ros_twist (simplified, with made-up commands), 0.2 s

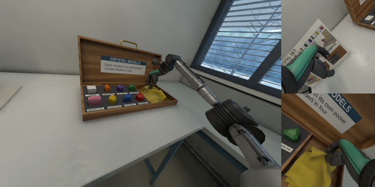R 725 -436 44, -8 0 -100, 100 1 -8, 0, tips 16 44 122, 23 57 125, 6 56 124, -10 43 56, -22 42 51. L 595 270 192, 0 2 -100, -98 18 1, 50, tips 15 -14 124, 24 -79 125, 6 -79 125, -10 -40 66, -21 -39 60. Base. Head -32 5. Camera 281 -49 272, 72 -53 -45, -48 -85 23

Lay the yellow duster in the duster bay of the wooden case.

right_twist: {linear: {x: 0.018, y: -0.001, z: -0.018}, angular: {x: 0.00, y: -0.06, z: -0.02}}
right_gripper: {position: 0.000}
right_thumb: {thumb_x: 0.000, thumb_y: 0.000, thumb_z: 0.000}
right_index: {index_x: 0.000, index_y: 0.000, index_z: 0.000}
right_middle: {middle_x: 0.000, middle_y: 0.000, middle_z: 0.000}
right_ring: {ring_x: 0.000, ring_y: 0.000, ring_z: 0.000}
right_little: {little_x: 0.000, little_y: 0.000, little_z: 0.000}
left_twist: {linear: {x: 0.000, y: 0.000, z: 0.000}, angular: {x: 0.00, y: 0.00, z: 0.00}}
left_gripper: {position: 0.050}
left_thumb: {thumb_x: 0.000, thumb_y: 0.000, thumb_z: 0.000}
left_index: {index_x: 0.000, index_y: 0.000, index_z: 0.000}
left_middle: {middle_x: 0.000, middle_y: 0.000, middle_z: 0.000}
left_ring: {ring_x: 0.000, ring_y: 0.000, ring_z: 0.000}
left_little: {little_x: 0.000, little_y: 0.000, little_z: 0.000}
cmd_vel: {linear: {x: 0.000, y: 0.000}, angular: {z: 0.00}}
head: {pan: 0.00, tilt: 0.00}
